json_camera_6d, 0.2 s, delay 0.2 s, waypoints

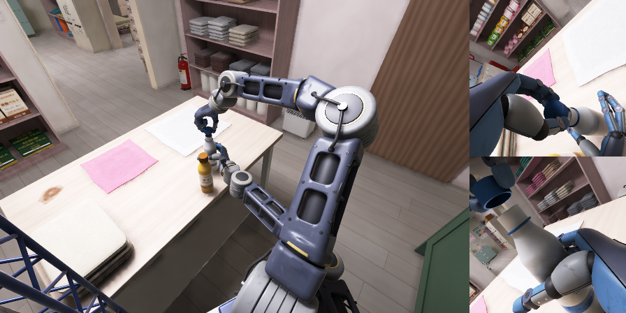R -111 -25 868, -92 -23 32, 39 -63 67, 81, tips 13 -10 103, 18 89 104, 3 90 105, -11 90 102. L -95 -96 788, 0 73 69, 94 23 -24, 22, tips 15 -20 104, 21 -54 105, 6 -55 105, -9 -36 47. Camera 1397, 0 -73 -69
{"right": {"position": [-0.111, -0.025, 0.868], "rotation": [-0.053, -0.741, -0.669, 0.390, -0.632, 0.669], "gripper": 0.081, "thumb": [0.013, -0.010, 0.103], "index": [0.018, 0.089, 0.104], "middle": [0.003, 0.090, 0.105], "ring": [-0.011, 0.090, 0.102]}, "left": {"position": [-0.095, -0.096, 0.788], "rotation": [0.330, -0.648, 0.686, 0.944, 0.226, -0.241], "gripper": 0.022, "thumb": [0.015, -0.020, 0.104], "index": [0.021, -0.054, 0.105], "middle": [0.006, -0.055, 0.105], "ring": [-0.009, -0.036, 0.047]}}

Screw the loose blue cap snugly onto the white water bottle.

{"right": {"position": [-0.114, -0.026, 0.870], "rotation": [-0.062, -0.745, -0.664, 0.393, -0.630, 0.670], "gripper": 0.081, "thumb": [0.013, -0.010, 0.103], "index": [0.018, 0.089, 0.104], "middle": [0.003, 0.090, 0.105], "ring": [-0.011, 0.090, 0.102]}, "left": {"position": [-0.093, -0.093, 0.793], "rotation": [0.321, -0.652, 0.687, 0.947, 0.219, -0.235], "gripper": 0.007, "thumb": [0.017, -0.047, 0.094], "index": [0.018, -0.041, 0.101], "middle": [0.005, -0.041, 0.099], "ring": [-0.009, -0.035, 0.048]}}
